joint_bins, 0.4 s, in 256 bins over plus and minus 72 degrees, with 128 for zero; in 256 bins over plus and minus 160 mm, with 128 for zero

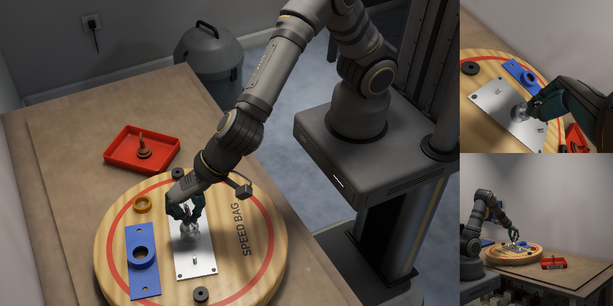R joints 0 24 26 101 -55 39 75, 544 141 990, -1 0 -100, 97 -24 -1, 3, tips 12 29 105, 18 41 105, 4 47 105. Torso joints 567. Base. Camera 706 725 1752, -28 -65 -70, -91 42 -2

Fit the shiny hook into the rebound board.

127 130 127 129 125 127 131 0 128 128 128 128 128 128 128 128 128 128 128 128 128
